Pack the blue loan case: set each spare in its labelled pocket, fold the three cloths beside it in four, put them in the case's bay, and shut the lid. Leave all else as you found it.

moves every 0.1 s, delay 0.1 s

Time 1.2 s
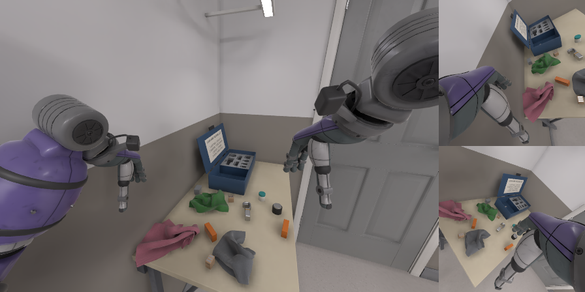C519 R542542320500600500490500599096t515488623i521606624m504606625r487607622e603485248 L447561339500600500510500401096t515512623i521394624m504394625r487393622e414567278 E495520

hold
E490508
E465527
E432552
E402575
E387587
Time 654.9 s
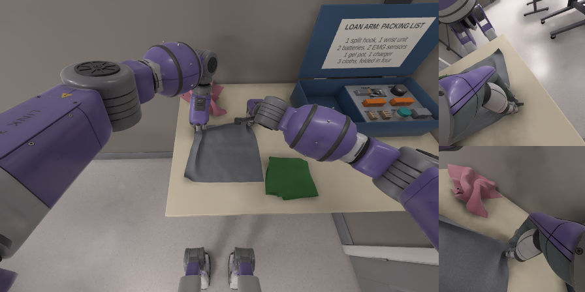C559 R529625350500600509499491600000t514540625i520551626m504549626r487547622e591572276 L478625346486597520499479598000t513462626i520449626m504447627r488454620e454549303 E500560

hold
hold
L500501499t503479492i500510496m500506496r499498501
Lt503491496i501498500m500498498r499492501
L499500500t502504498i501490500m500489499r499481502
Lt502509499i501489500m501489499r500484501
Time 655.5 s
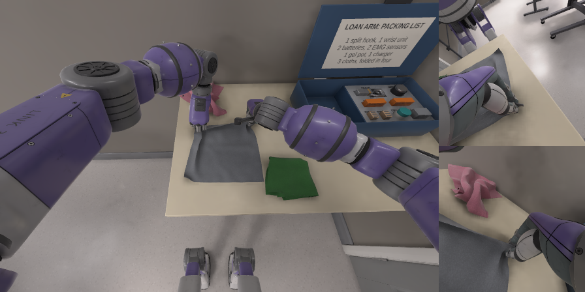C559 R529625350500600509499491600000t514540625i520551626m504549626r487547622e591572276 L478625346486597520499479598002t514462625i520447626m504443626r487448621e454549303 E500560

Lt502512499i501485499m501490499r501488500
Lt500508500i500491499m500494499r501490500
Lm500496500r500491500
Lr500492501
Lt500499500i500501500m500501500
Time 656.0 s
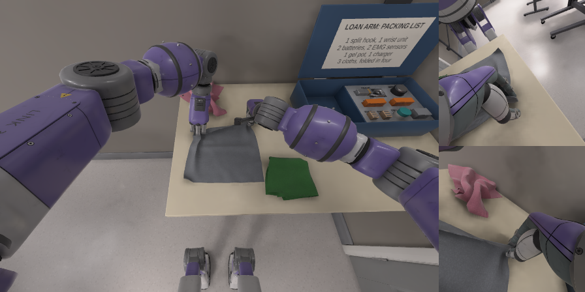C559 R529625350500600509499491600000t514540625i520551626m504549626r487547622e591572276 L478625346486597520499479598025t515472624i521434625m504430625r488432621e454549303 E500560

hold
Lm500504499
Lr500498501
Lm499505499
Lm499505499r500499501
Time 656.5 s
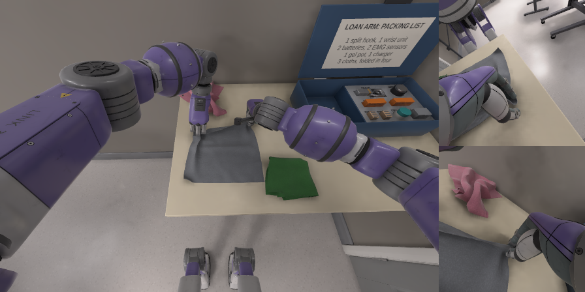C559 R529625350500600509499491600000t514540625i520551626m504549626r487547622e591572276 L478625346486597520499479598023t515471624i521435625m504432625r488432621e454549303 E500560

hold
Lm500505499r500499501
hold
Lm500504500
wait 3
L501499501t500505500i500495500m500497499r501492500
L503497502m500496499r501491500
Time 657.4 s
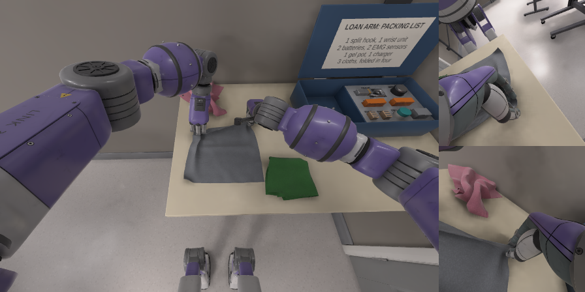C559 R529625350500600509499491600000t514540625i520551626m504549626r487547622e591572276 L478625346486597520499479598023t515472624i521434625m504434626r487434622e454549303 E500560

L504496502m500495499r501491500
L504494502r501493500
L503493501
L502492501r500497500
L502491500r500499501
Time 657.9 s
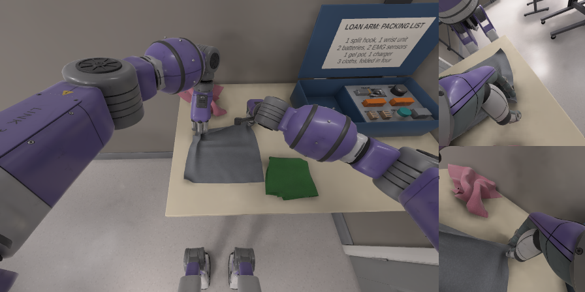C559 R529625350500600509499491600000t514540625i520551626m504549626r487547622e591572276 L480622347486597520499479598032t515476624i521430625m504428625r488425621e456547303 E500560

L502491500m501502500r499500501
L501491499r499501501
L501491499r499502500
L501490498r500503499
L500491498m499500500
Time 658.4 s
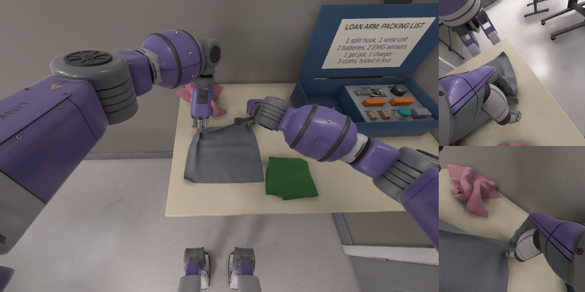C559 R529625350500600509499491600000t514540625i520551625m504549626r487547622e591572276 L481616347486597521499479598031t515476624i521430625m505430625r487427622e453545304 E500560

L500493499r500502500
L500495499r500501500
hold
hold
hold
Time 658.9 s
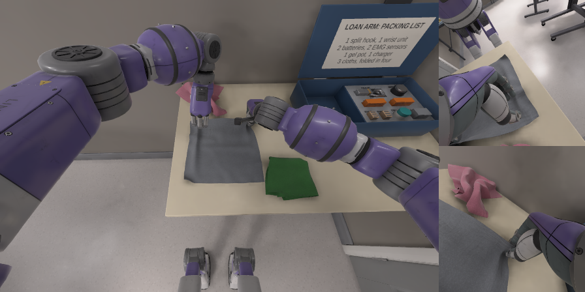C559 R529625350500600509499491600000t514540625i520551625m504549626r487547622e591572276 L481614346486597520499479598031t515476624i521430625m504430625r487429622e451544304 E500560

hold
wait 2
L500499500500497499500t500502500i500498500m500498500r500498500
L500497500500494499500e498496502
R499499499 L500496501499490499500
L500495501499488498500
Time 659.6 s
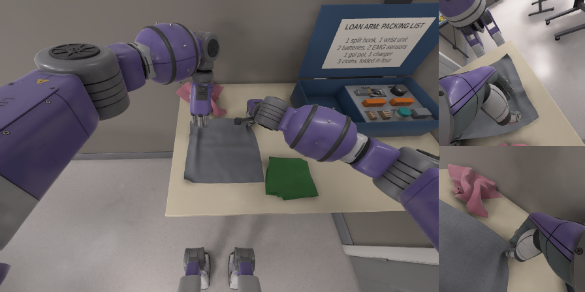C559 R529625350500600509499491600000t514540625i520551625m504549626r487547622e591572276 L480613346485597519491480597035t515478624i521428625m504428625r487427622e451543304 E500560

R500499499 L500495500499486498500
R500498499 L499494501499485498500
R500498499 L499494502498484497500
R500498499 L499494502498484497500
L499495501499484498500
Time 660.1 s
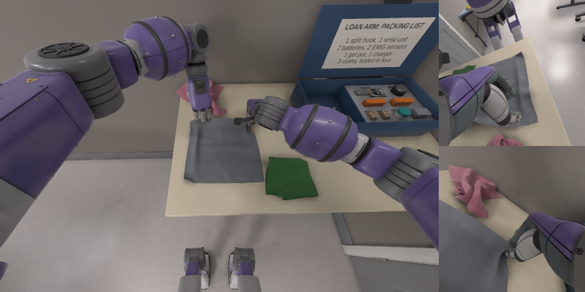C559 R529624349500600509499491600000t514540625i520551625m504549626r487547622e591572276 L480610347485598512463483592035t515478624i521428625m504428625r487427622e447543304 E500560

R500498499 L499495501499485498500
R500498498 L499495501499484497500
L500495501499484497500
R499499499 L499496502499485498500
R499498499 L499496502498485498500e489497498
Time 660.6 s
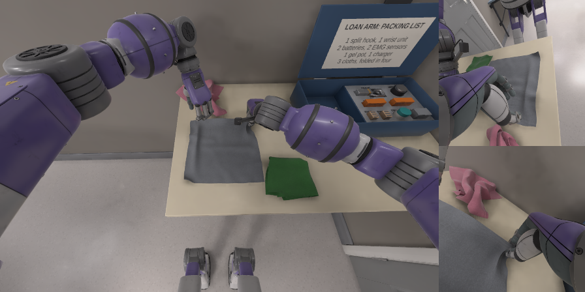C559 R529623349500600509499491600000t514540625i520551625m504549626r487547622e592572276 L480608347487599506438487577035t515478624i521428625m504428625r487427622e441543303 E500560

L500496501499485498500
R500498499 L500496501499484497500
L499497501499484497500
R500499499 L499497502499484498500
R500499498 L500498501499484498500
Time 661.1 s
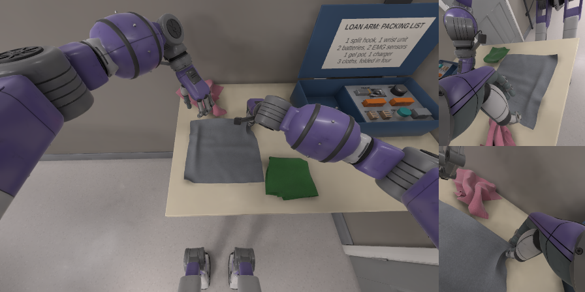C559 R529622348500600509499491600000t514540625i520551625m504549626r487547622e592572276 L480606348490599501418491556035t515478624i521428625m504428625r487427622e433543302 E500560

R500498498 L500498501499485498500
R500498499 L499498501500485499500
R500498499 L500498502501484499500
L500498501501484500500e483497494
R500499499 L500498501501484500500
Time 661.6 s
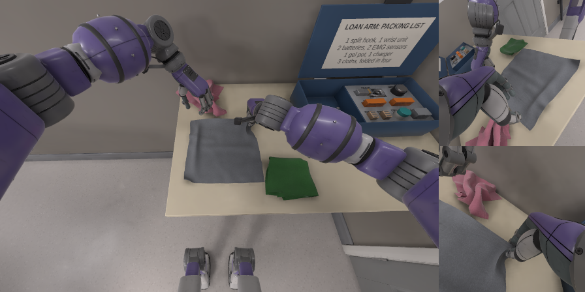C559 R529621347500600509499491600000t514540625i520551625m504549626r487547622e592572276 L480605348492600498405493530035t515478624i521428625m504428625r487427622e424544299 E500560

R500499499 L500498502501484500500
R499498498 L499499502501484500500
L499498501501484500500
R500498499 L500498501501485499500
R500498499 L501499501501485499500
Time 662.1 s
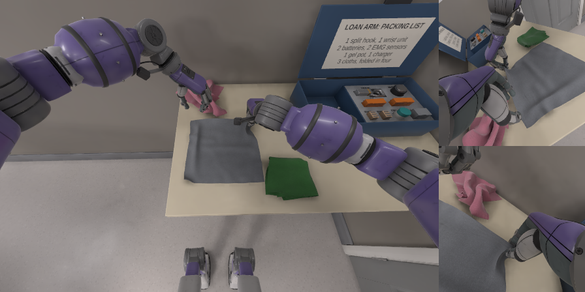C559 R529621347500600509499491600000t514540625i520551625m504549626r487547622e592572276 L480604349492600498400492501035t515478624i521428625m504428625r487427622e417543295 E500560

R500498499 L500499501501484500500e489495496
R500499498e502497502 L499499501500484500500
R500499498 L500498502501484500500
R500499499 L500499502501484500500
R500498499 L500499502501484500500
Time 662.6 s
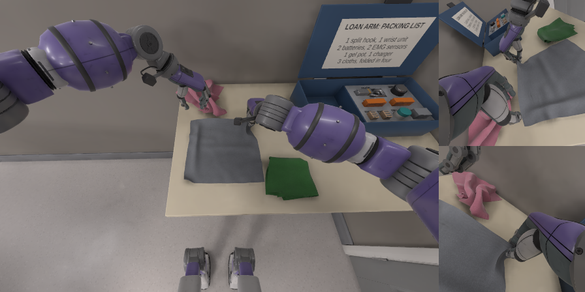C559 R529620346500600509499491600000t514540625i520551625m504549626r487547622e593570276 L480603350493600497404492472035t515478624i521428625m504428625r487427622e411541293 E500560

R500498499 L499500501501484500500
R500499498 L500499501501484500500
R499499498 L500500502500485500500
L500500502499485500500e499493501
R499498499 L500500502498484501500
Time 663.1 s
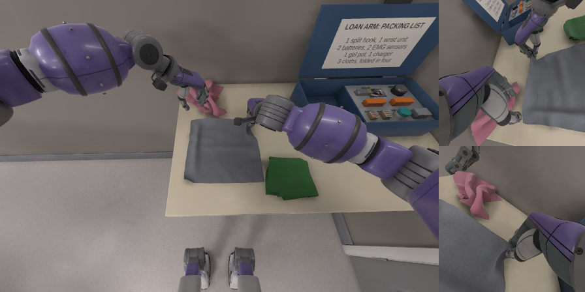C559 R529619345500600509499491600000t514540625i520551625m504549626r487547622e593570276 L480603351494600495416492446035t515478624i521428625m504428625r487427622e409538291 E500560

L500501502497484502500
R500499498 L501501502497484502500
R500499498 L500501501497484501500
L500502501498485501500
R500498499 L499503502498484502500
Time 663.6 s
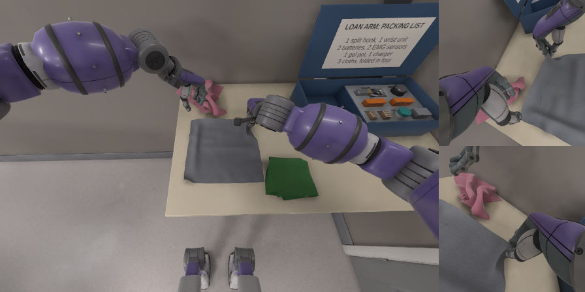C559 R528618344500600509499491600000t514540625i520551625m504549626r487547622e594570276 L480604351494599489436487424035t515478624i521428625m504428625r487427622e410537292 E500560

R500498499 L500502502497484502500
R500498499 L500502502497485501500
R500499498 L500503502497485501500
R499499498 L499504502497484502500
R499499498 L500504502498484502500e508499505
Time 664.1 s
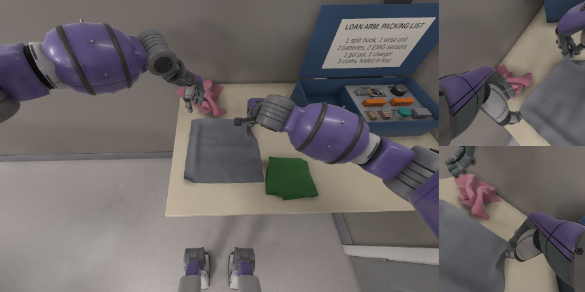C559 R528617344500600509499491600000t514540625i520551625m504549626r487547622e594570275 L479605352495598481461481410035t515478624i521428625m504428625r487427622e413538294 E500560

L500504502498485502500e508498505
R500499499 L499503502498485502500
R500498498 L499503502497484502500
L499504501497485501500
R500499499 L500504501498487501500
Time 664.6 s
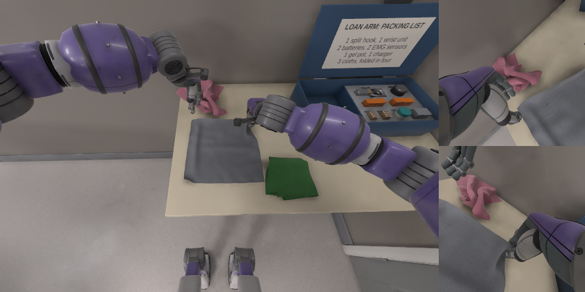C559 R528617343500600509499491600000t514540625i520551625m504549626r487547622e594570275 L479607353499597476489476404035t515478624i521428625m504428625r487427622e417538297 E500560

R500499499 L500503501499490501500
L500502501499492501500
hold
hold
hold
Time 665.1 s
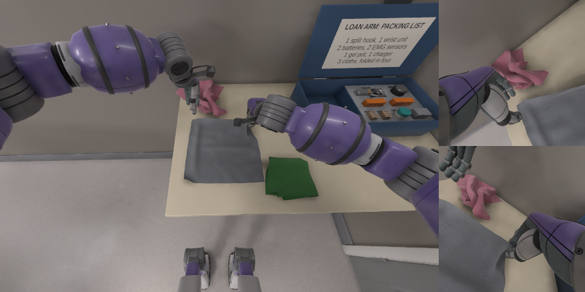C559 R528616343500600509499491600000t514540625i520551625m504549626r487547622e594570275 L479608353500597475500475403035t515478624i521428625m504428625r487427622e419539297 E500560

hold
L503501500499501500500
L507501500499502500500
L511502500498503500500
L514503500498504500500
L516505500498506500500
L515506500498506500500
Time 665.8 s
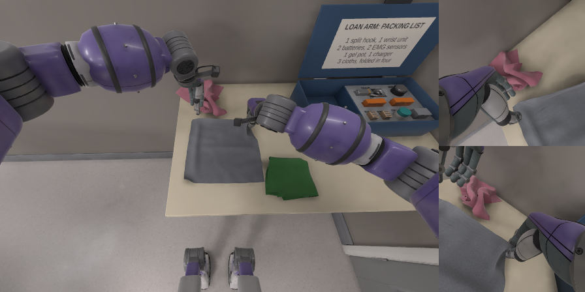C559 R528616343500600509499491600000t514540625i520551625m504549626r487547622e594570275 L484609353499596472495472404035t515478624i521428625m504428625r487427622e424540299 E500560

L514506500498506500500e513500505
L513507500498506501500
L512508500498506501500
L510509500498505500500
L507509500498504500500
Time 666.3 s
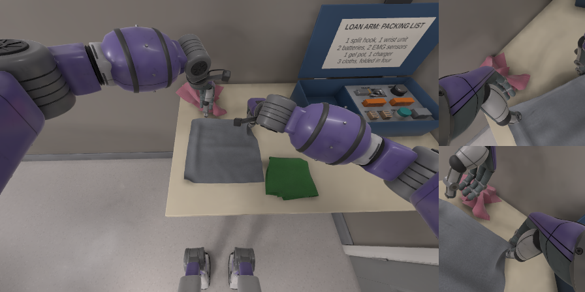C559 R528616343500600509499491600000t514540625i520551625m504549626r487547622e594570275 L491613353494595468485468407035t515478624i521428625m504428625r487427622e431541302 E500560

L506510499498504500500
L505512499
L505514499
L504515500
L503515498
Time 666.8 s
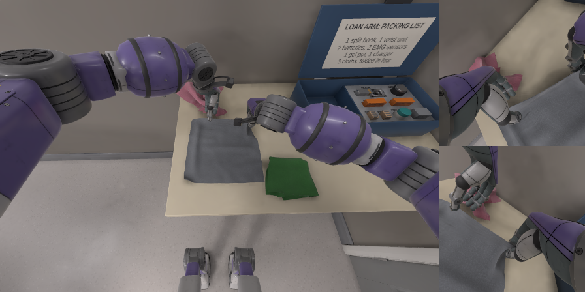C559 R528616343500600509499491600000t514540625i520551625m504549626r487547622e594570275 L494619352493594466481466408035t515478624i521428625m504428625r487427622e435545302 E500560

L502514496
L501511494
L500507490
L499503488
L498501487
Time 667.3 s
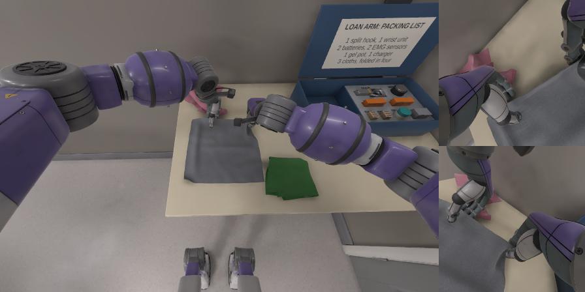C559 R528616343500600509499491600000t514540625i520551625m504549626r487547622e594570275 L495625349493594466481466408035t515478624i521428625m504428625r487427622e434548301 E500560

L497501488e492497499
L498500490
L498499493
L499500496
hold
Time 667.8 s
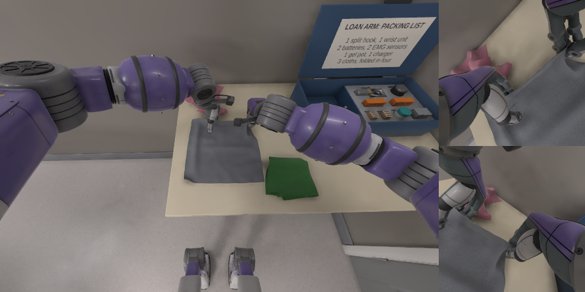C559 R528616343500600509499491600000t514540625i520551625m504549626r487547622e594570275 L494625344493594467481466408035t515478624i521428625m504428625r487427622e431547300 E500560

hold
hold
hold
L498500500500499500500
L496500500
L494500500500498500500
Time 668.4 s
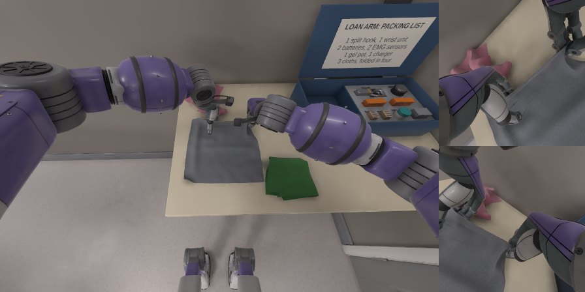C559 R528616343500600509499491600000t514540625i520551625m504549626r487547622e594570275 L493625344493594466482466408035t515478624i521428625m504428625r487427622e430547300 E500560

L492500500500497500500
L491500500500496500500
L491500499500496500500
L491500499500496500500
L490500500500496500500
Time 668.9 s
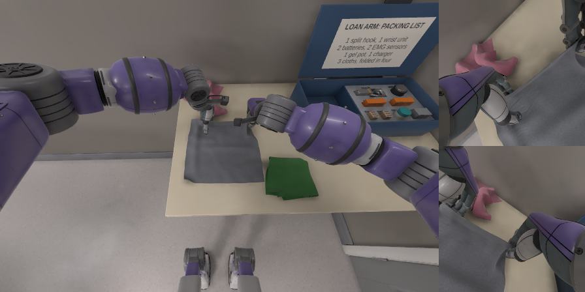C559 R528616343500600509499491600000t514540625i520551625m504549626r487547622e594570275 L489625343496594466488466407035t515478624i521428625m504428625r487427622e426547298 E500560

L490500500500496500500
L490500500500497500500
L490500500500497500500
L490500500500496500500
L491500500500496500500
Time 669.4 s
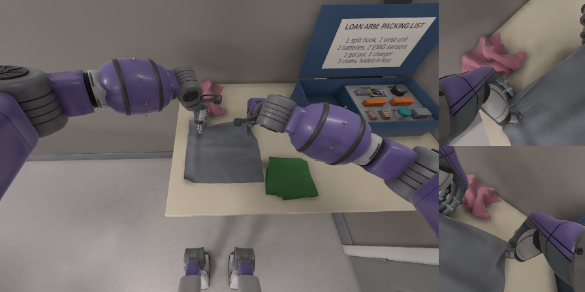C559 R528616343500600509499491600000t514540625i520551625m504549626r487547622e594570275 L484625343498594466494466406035t515478624i521428625m504428625r487427622e423547297 E500560

L490500500500496500500
L491500500500497500500
L492500500500497500500
L494500500
L495501500500498500500
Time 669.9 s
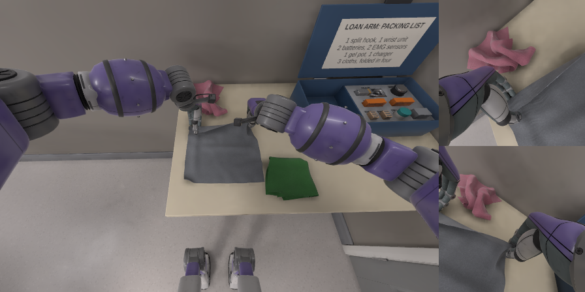C559 R528616343500600509499491600000t514540625i520551625m504549626r487547622e594570275 L479625343500594466500466406035t515478624i521428625m504428625r487427622e419547295 E500560

hold
hold
hold
hold
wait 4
L503499500e502496502
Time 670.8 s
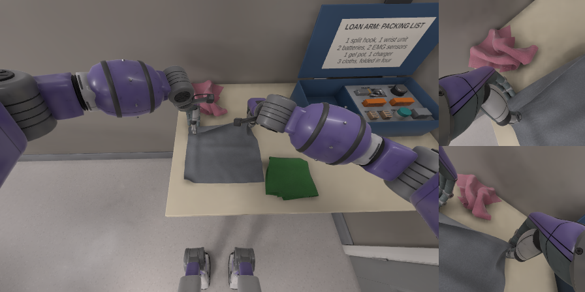C559 R528616343500600509499491600000t514540625i520551625m504549626r487547622e594570275 L478625343501594466501466406035t515478624i521428625m504428625r487427622e419547295 E500560

L505499500502500500500
L508499500503500500500
L510500499504500500500
L512499499505500500500
L512499498505500500500
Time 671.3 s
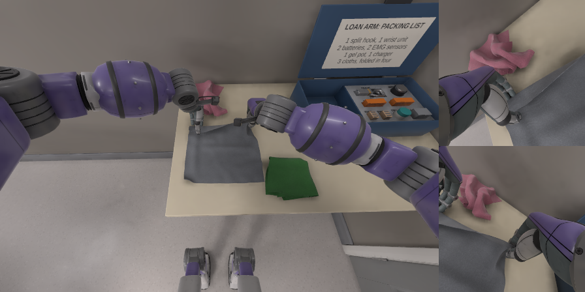C559 R528616343500600509499491600000t514540625i520551625m504549626r487547622e594570275 L483625343501596472501472404035t515478624i521428625m504428625r487427622e421547296 E500560

L512500498507500500500
L512501499508500500500
L512501499510500500500
L511501498511500500500
L510502498511500500500
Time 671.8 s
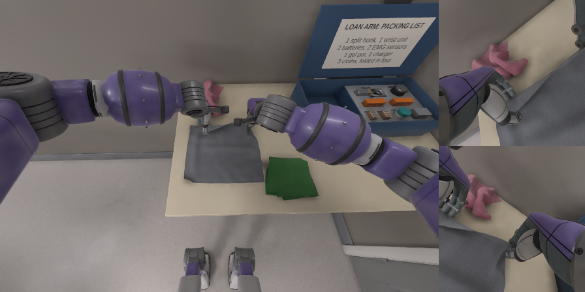C559 R528616343500600509499491600000t514540625i520551625m504549626r487547622e594570275 L489625343501599487501487401035t515478624i521428625m504428625r487427622e423550296 E500560

L509503499510500500500e505505500
L508503499508500500500
L506501499506500500500
hold
hold
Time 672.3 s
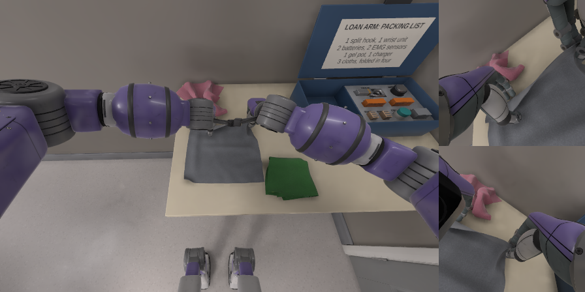C559 R528617343500600509499491600000t514540625i520551625m504549626r487547622e594570275 L493626343500600500501500400035t515478624i521428625m504428625r487427622e425552296 E500560

hold
hold
hold
L499500501
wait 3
L500500502t500495500i500504500m500505500r500506500
L500501504i500510500m500510500r500510500
